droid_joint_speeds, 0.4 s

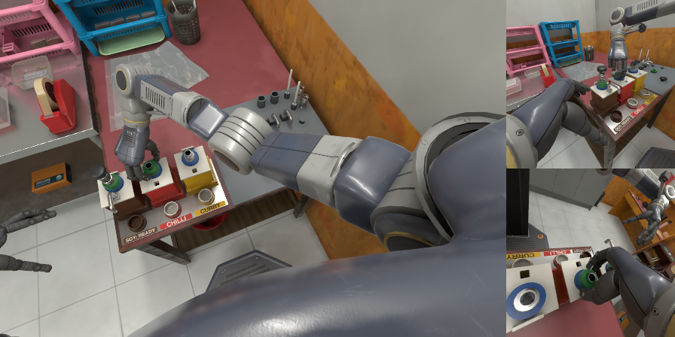R joints -28 64 -8 16 43 -91 -109, 476 131 150, 0 -1 -100, -73 69 0, 44, tips 15 17 125, 24 76 125, 6 77 125, -10 40 66, -22 39 59. L joints 97 23 -45 81 79 -102 -50, 349 374 192, 4 -61 -79, -92 28 -26, 96, tips 15 12 123, 21 -106 124, 4 -106 125, -13 -107 122, -28 -104 102. Torso joints 698. Base. Head -22 64. Camera 91 -20 763, 40 -16 -90, -37 -93 0

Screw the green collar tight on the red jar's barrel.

[-0.01, 0.07, -0.01, -0.14, 0.00, 0.01, -0.10, 0.76, 0.002, 0.014, -0.003, -0.002, -0.006, -0.001, 0.000, -0.005, -0.001, 0.000, 0.000, 0.000, 0.000, 0.000, 0.000, 0.00, 0.00, 0.00, 0.00, 0.00, 0.00, 0.00, 0.00, 0.000, 0.000, 0.000, 0.000, 0.000, 0.000, 0.000, 0.000, 0.000, 0.000, 0.000, 0.000, 0.000, 0.000, 0.000, 0.000, 0.000, 0.000, 0.000, 0.00, 0.00]
